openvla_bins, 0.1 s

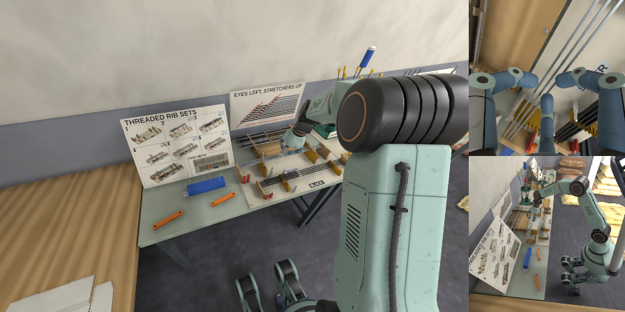R 241 -18 752, -12 53 84, 30 83 -48, 25, tips 0 -20 133, 18 10 133, -17 10 133. Base. Head -18 45. Camera 586, 0 -71 -71

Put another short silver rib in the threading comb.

122 118 142 129 129 127 45 128 128 128 128 128 128 128 128 128 128 128 128 128 128
